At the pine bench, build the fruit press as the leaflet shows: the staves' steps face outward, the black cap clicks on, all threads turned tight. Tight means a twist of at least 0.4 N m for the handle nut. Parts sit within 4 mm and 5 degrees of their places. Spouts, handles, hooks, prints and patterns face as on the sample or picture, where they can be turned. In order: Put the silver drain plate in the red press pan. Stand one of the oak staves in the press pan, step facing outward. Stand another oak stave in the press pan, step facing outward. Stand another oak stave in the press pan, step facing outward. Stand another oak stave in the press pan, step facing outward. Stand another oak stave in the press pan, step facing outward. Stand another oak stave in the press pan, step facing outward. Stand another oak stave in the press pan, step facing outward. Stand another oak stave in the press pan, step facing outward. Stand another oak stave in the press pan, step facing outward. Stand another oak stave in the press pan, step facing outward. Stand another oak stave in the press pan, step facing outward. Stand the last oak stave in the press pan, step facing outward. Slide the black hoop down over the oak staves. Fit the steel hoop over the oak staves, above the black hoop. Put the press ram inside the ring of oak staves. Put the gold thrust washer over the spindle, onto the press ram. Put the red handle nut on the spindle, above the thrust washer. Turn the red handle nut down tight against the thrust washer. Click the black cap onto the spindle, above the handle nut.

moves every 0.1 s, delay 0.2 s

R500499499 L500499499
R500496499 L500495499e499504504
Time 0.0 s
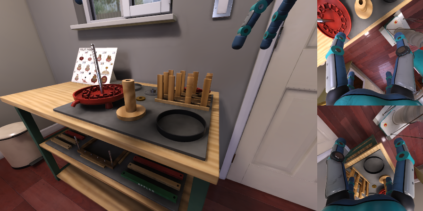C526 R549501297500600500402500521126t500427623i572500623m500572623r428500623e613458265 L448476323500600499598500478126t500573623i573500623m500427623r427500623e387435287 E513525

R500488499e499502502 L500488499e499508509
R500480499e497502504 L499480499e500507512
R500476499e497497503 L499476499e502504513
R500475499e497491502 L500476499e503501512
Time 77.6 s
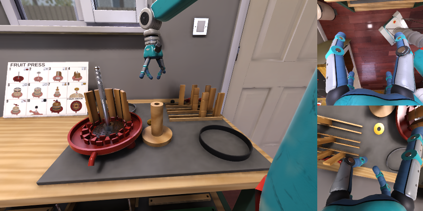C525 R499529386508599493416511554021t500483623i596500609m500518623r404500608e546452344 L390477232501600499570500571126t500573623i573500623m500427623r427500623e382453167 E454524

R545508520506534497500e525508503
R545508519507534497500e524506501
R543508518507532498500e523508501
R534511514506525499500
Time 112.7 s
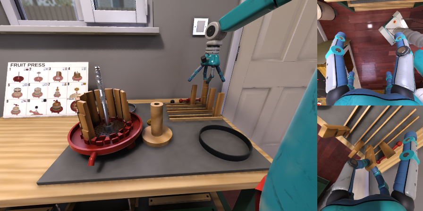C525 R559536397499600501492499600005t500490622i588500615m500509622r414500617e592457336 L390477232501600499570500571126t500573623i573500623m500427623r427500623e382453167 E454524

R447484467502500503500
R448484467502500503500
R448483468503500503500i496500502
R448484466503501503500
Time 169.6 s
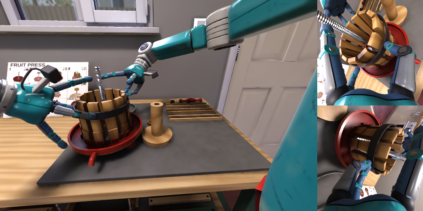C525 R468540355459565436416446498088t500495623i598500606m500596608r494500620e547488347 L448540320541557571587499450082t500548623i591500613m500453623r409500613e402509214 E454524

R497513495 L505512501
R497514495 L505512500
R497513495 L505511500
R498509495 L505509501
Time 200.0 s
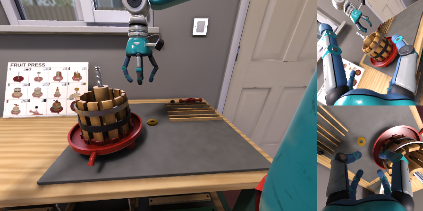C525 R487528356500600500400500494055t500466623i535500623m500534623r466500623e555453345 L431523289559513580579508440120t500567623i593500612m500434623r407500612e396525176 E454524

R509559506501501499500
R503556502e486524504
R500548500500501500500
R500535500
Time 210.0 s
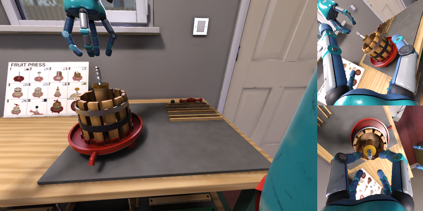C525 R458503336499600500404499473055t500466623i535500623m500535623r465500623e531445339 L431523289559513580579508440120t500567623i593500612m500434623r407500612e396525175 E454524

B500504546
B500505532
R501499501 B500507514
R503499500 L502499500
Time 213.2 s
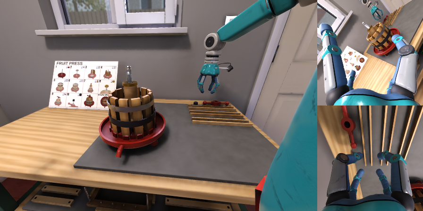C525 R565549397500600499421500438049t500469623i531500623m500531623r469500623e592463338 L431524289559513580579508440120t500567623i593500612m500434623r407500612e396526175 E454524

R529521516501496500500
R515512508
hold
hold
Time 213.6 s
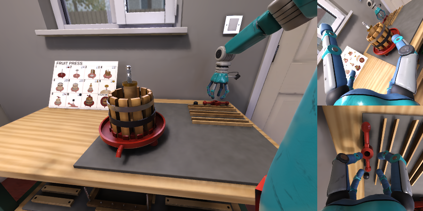C525 R582560407500600500426499433049t500469623i531500623m500531623r469500623e587475341 L431524289559513580579508440120t500567623i593500612m500434623r407500612e396526175 E454524

hold
R503508501
R504517501
R503519500
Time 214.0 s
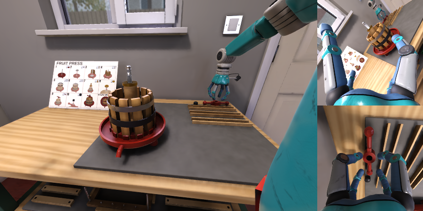C525 R584561408500600500426500432049t500469623i531500623m500531623r469500623e586477342 L431524289559513580579508440120t500567623i593500612m500434623r407500612e396526176 E454524

R501516500
R500508500
R500502500
R501499499
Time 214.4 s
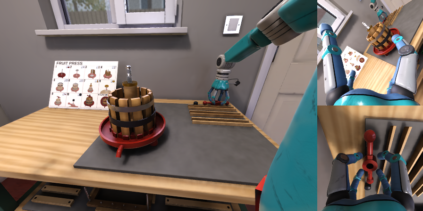C525 R585569408500600500426500432049t500469623i531500623m500531623r469500623e584483343 L431524289559513580579508440120t500567623i593500612m500434623r407500612e396526175 E454524

hold
hold
Rt500504500i495500500m500496500r504500500
Rt500505500r505500500
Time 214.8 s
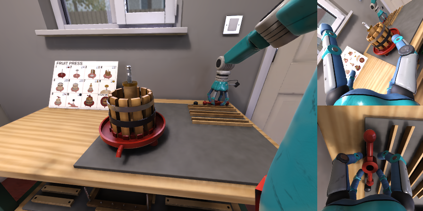C525 R585570408500600500426500432049t500469623i531500623m500531623r469500623e583484343 L431524289559513580579508440120t500567623i593500612m500434623r407500612e396526175 E454524

Rt500505500i494500500m500495500
Rt500505500i494500500m500495500r505500500
Rt500505500i494500500m500496500r505500500
Rt500505500i494500500m500495500r505500500
Rt500505500i494500500m500495500r505500500
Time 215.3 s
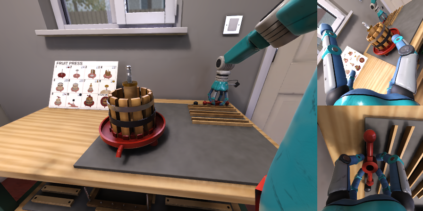C525 R585570408500600500426500432039t500474623i525500623m500526623r474500623e583484343 L431524289559513580579508440120t500567623i593500612m500434623r407500612e396526175 E454524

Rt500501500i498500500m500499500r501500500
Rt500508496i487500494m500488495r513500494
Rt500516492i475500486m500476488r525500487
R500497500t500522487i468500479m500469481r532500480
R500484500i470500480
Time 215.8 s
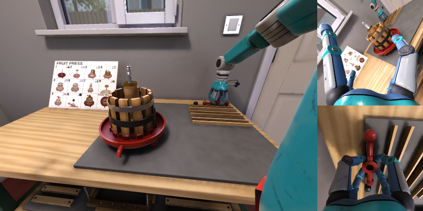C525 R585570408500600500426500432032t500478623i521500624m500523623r476500624e583484343 L431524289559513580579508440120t500567623i593500612m500434623r407500612e396526176 E454524

R499469498t500513493i479500488m500477488r525500487e508472499
R489458492500501500500t500514493i477500487m500475486r527500485e514460493
R477455483500503500500t500516492i475500485m500472484r530500483e520458489
R463459475500504500500t500518490i472500482m499469481r532500480e520462486
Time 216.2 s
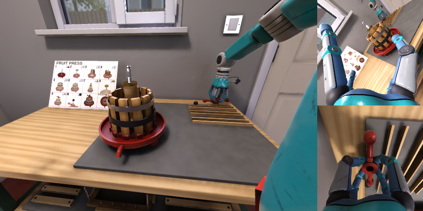C525 R584564408500600500426500432028t500481622i519500622m500523623r477500623e585478342 L431523289559513580579508440120t500567623i593500612m500434623r407500612e396525175 E454524

R453466469500505500500m499469481e514470488
R448471467499506500500m499469481
R447472466499506500500i472501483m499469481r532501480
R447472466499506500500
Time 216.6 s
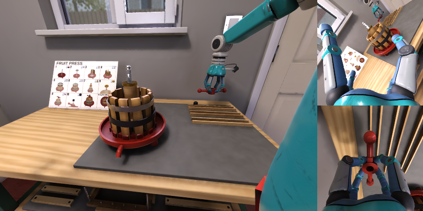C525 R569547398500600501423501437028t500481622i519500622m500522623r477500623e593462337 L431523289559513580579508440120t500567623i593500612m500434623r407500612e396526176 E454524

R447472466499505500500
R447473466499505500500i473501483m499469481r532501480
R447473466500506501500i473501483m499469481r532501480
R448472466500506501500i473501483m498469481r532501480
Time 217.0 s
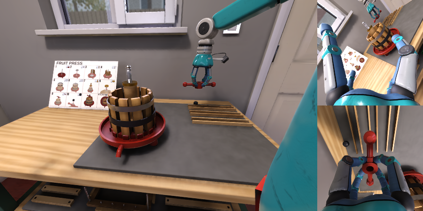C525 R546535384501600500418501443028t500481622i519500622m500522623r477500623e593457335 L431523289559513580579508440120t500567623i593500612m500434623r407500612e396525176 E454524

R448472466499506500500i473501483m498469481r532501480e475492510
R447472466499505500500i473501483m498469481r532501480e469490511
R447472466500505500500t500517491i473502483m498469481r532501480
R448472466500506500500i473502483m498469481r532502480
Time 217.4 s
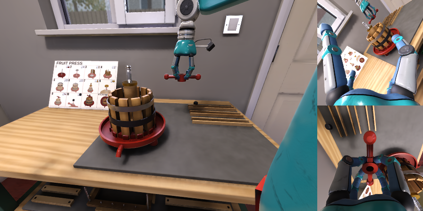C525 R522524369500600500413500451028t500481622i519500622m500522623r477500623e586454338 L431523289559513580579508440120t500567623i593500612m500434623r407500612e396525175 E454524

R448472466500506500500i473502483m498469480r532502479
R447472466499505500500i473502483m498469480r533502479
R449473467499505501500i473502483m498469480r532502479e454487502
R458480472500505501500i473502483m498469480r532502480e460489499
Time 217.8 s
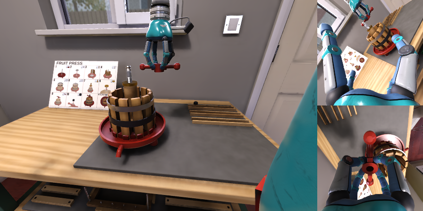C525 R499512355500600501409501458028t500481622i519500622m500522623r477500623e570450343 L431523289559513580579508440120t500567623i593500612m500434623r407500612e396525175 E454524

R468488479i473502483m497469480r532502480e468493498
R483495489500502500500i473502483m497469480r532502480
Ri473502483m497469480r532502480
Ri473502483m497469480r532502480
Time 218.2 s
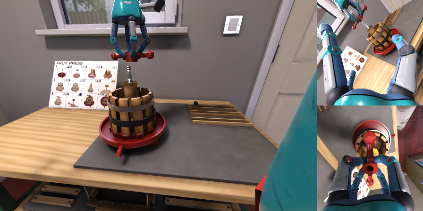C525 R480505343500600500407500464028t500481622i519500622m500522622r477500623e552446343 L431524289559513580579507440120t500567623i593500612m500434623r407500612e396526176 E454524

R502498499i473502483m497469480r532502480
R501499499i473503484m497469480r532502480
R502502500501500502500i473503484m497469480r532502480
R503506500503500504500i473503484m497469480r532502480
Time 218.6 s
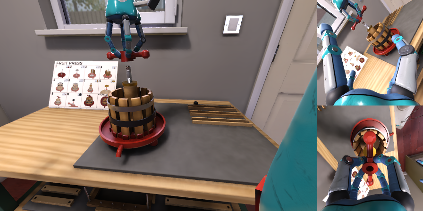C525 R478504342500600500406500465028t500481622i519500622m500522622r477500623e551446343 L431523289559513580579508440120t500567623i593500612m500434623r407500612e396525175 E454524

R503507499t499517491i473503484m497469480r532503480
R501507499501500501500t499517491i473503484m497469480r532503480
R500509499t499517491i473503484m497469480r532503480
R501512499t499517491i474503484m497468479r532503479
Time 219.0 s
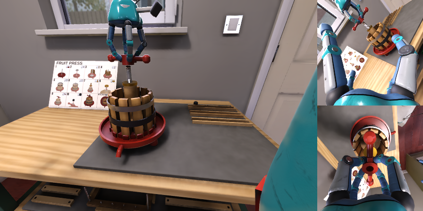C525 R479507342497600503406498465028t500481622i519500622m500522622r477500623e553447343 L431523289559513580579508440120t500567623i593500612m500434623r407500612e396525175 E454524

R501515500t499517491i474503484m497468479r532503479
R501516500i474503484m497469479r532503479
R501513500i474503485m496469481r532503480
R501508500i474503484m496469480r532503480
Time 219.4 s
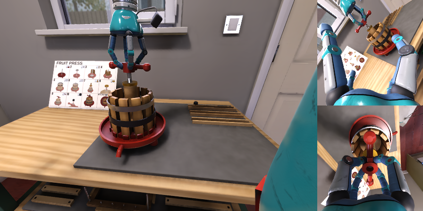C525 R479513342496600503406498465028t500481622i519500622m500522622r477500623e553449344 L431523289559513580579508440120t500567623i593500612m500434623r407500612e396525175 E454524

R501504500i474503484m496469480r532503480
R501501500t499516492i474503485m496469481r532503481
R501501500500500500500t499516492i474503485m496469480r532503480
Rt499516492i474503485m496469480r532503480
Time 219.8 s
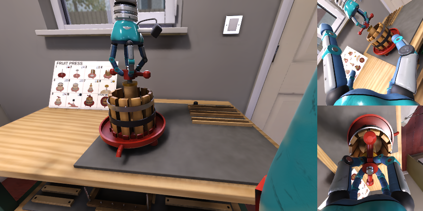C525 R479517342496600503407497465028t500481622i519500622m500523622r477500623e552451345 L431523289559513580579508440120t500567623i593500612m500434623r407500612e396525176 E454524

Rt499516492i475503485m496469480r532503480
R501499500t499516492i475503485m496469480r532503480
R501497500t499516492i475503485m496469480r532503480
R501495500t499516492i475504485m496469480r532503480
R501493499t499516492i475504485m496469480r532503480
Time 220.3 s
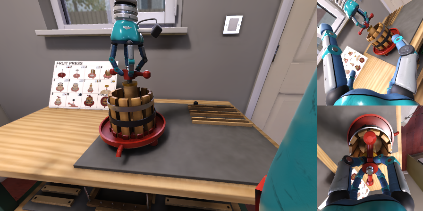C525 R479517342496600503407497465028t500481622i519500622m500522622r477500623e552451345 L431524289559513580579508440120t500567623i593500612m500434623r407500612e396526176 E454524

R501491499t499516492i475504485m496469480r532503479
R501489499t499515492i475504486m496469480r532503480
Rt499515492i475504486m496469480r533503479
Rt499515492i475504486m496468480r532504480
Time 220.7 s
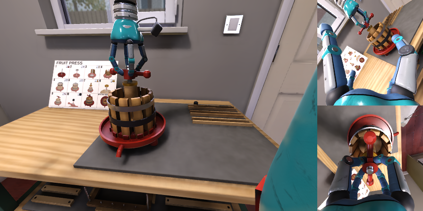C525 R479517342497600503407498465028t500481622i519500622m500523622r477500623e553451344 L431524289559513580579507440120t500567623i593500612m500434623r407500612e396525175 E454524

Rt499515492i475504486m496468480r532504480
Rt499515492i475504486m496469480r532504480
R501498498500497500500t499515492i475504486m496469480r532504480
R501498499500486500500t499515492i475504486m496469480r532504480e499498499
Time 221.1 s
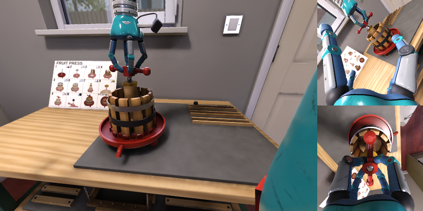C525 R479515342496600503407498465028t500481622i519500622m500523622r477500623e553450344 L431524289559513580579508440120t500567623i593500612m500434623r407500612e396525175 E454524

R500498500500477499500t499515492i476504486m496468479r532504480
R500500500500482499500t499515492i476504486m495468479r532504479
R501503499t499515492i476504486m495469479r532504479
R501505499t499515492i476504486m495469479r532504479
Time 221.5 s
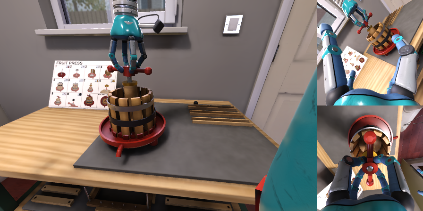C525 R479514342497600502415498448028t500481622i519500622m500523622r477500623e552450344 L431523289559513580579507440120t500567623i593500612m500434623r407500612e396525175 E454524

R501504499t499515493i476504487m495469480r532504480
R500502499t499515492i476505486m495469480r532504479
Rt499515492i476505486m495469480r532504479
Rt499515493i476505487m495469480r532504480
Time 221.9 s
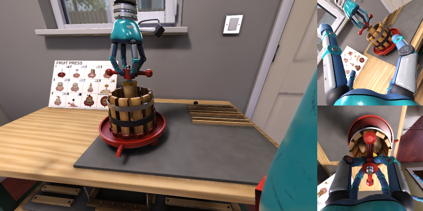C525 R479517342497600502418499443028t500481622i519500622m500522622r477500623e552451345 L431523289559513580579508440120t500567623i593500612m500434623r407500612e396525175 E454524

Rt499515493i476505487m495469480r532504480
Rt500500498i493502496m497485492r516503492
Rt500484502i507500500m500510501r489500502
Rt500482503i513500504m500512503r487500503
Rt500479504i513500504m500513503r487500503
R501499499t500482500i513500503m500513502r487500502
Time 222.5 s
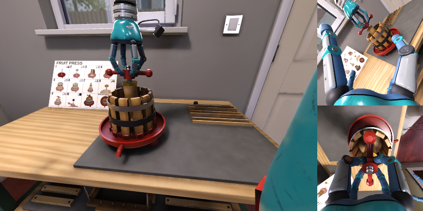C525 R479517342497600502418499443032t500478622i520500622m500523622r476500623e552451345 L431523289559513580579508440120t500567623i593500612m500434623r407500612e396525176 E454524

Rt500485499i513500502m500511501r487500501
Rt500488498i513500501m500510500r487500500
Rt500493499i514500501m500509500r486500500
Ri514500500m500509499r486500499
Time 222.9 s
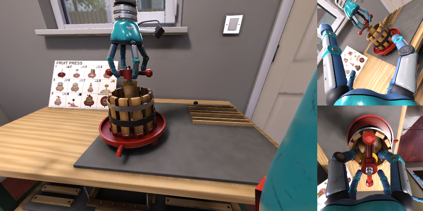C525 R479517342497600502418498443071t500454624i535500626m500538625r460500626e552451345 L431523289559513580579508440120t500567623i593500612m500434623r407500612e396525175 E454524

Ri514500499m500509498r486500498
Ri514500498m500507498r486500497
Ri514500498m500505499r487500497
Ri514500497r487500497
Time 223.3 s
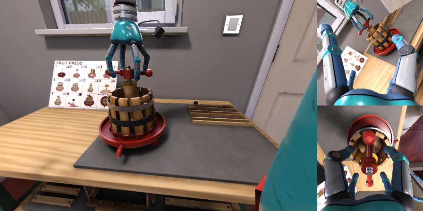C525 R479517342497600502418498443087t500447623i551500627m500548624r445500625e552451345 L431523289559513580579508440120t500567623i593500612m500434623r407500612e396525176 E454524

R501498500501500499500i513500496r487500496
R501496500504500493500i513500496r487500495
R501493500507500487500i513500495r487500494
R501491500508500485500i513500494r487500494
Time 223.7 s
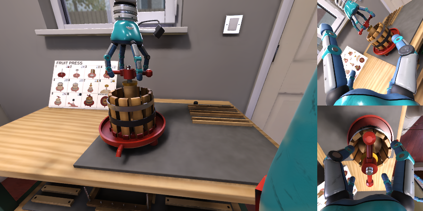C525 R479517342498600502418499443092t500447623i566500624m500553623r430500622e552451345 L431523289559513580579508440120t500567623i593500612m500434623r407500612e396525175 E454524

R501491504508499485500i513500494r488500493
R498494518505499491500i512500493r489500493
R497497531502499497500t500501500i512500492r491500494
R509499535t500502499i511500491r493500495e507502502
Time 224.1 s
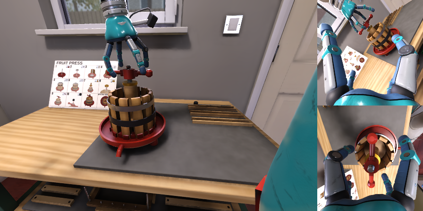C525 R480514343518597513421522443092t500447623i581500618m500553623r415500615e541448343 L431523289559513580579508440120t500567623i593500612m500434623r407500612e396525176 E454524

R522499532501498500500i510500492m500498500r495500496e520499503
R533499518t500499500m500494500r495500497
R538500503500499500500m500491500
R534499486500498500500m500488501r497500498
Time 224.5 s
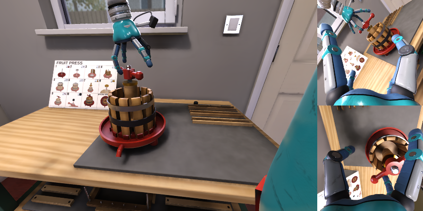C525 R483514357521597515423526442095t500449623i594500609m500557623r406500609e543449343 L431523289559513580579508440120t500567623i593500612m500434623r407500612e396525175 E454524

R526499473m500487500
R511499464500498500500
R496500462m500498501
R479499470500498500500m500507501e475496499
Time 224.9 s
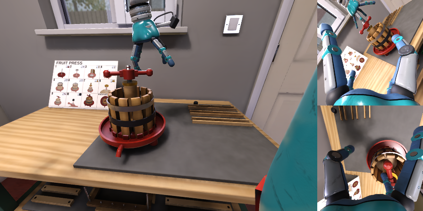C525 R497514353520597516424526441087t500447623i598500607m500547623r402500606e557448344 L431523289559513580579508440120t500567623i593500612m500434623r407500612e396525175 E454524

R468500479m500513500e464497498
R463500495499498499500m500513500
R464500511m500513500
R473499526500498500500m500513499
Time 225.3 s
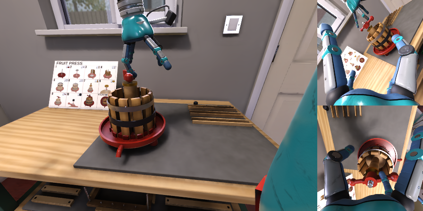C525 R490514341519597516425525439084t500447623i598500607m500544624r402500606e549447343 L431523289559513580579508440120t500567623i593500612m500434623r407500612e396525176 E454524

R486499535m500512498
R504499536501499501500
R519499532501499501500m500500498e519499503
R531499521501498501500m500495500
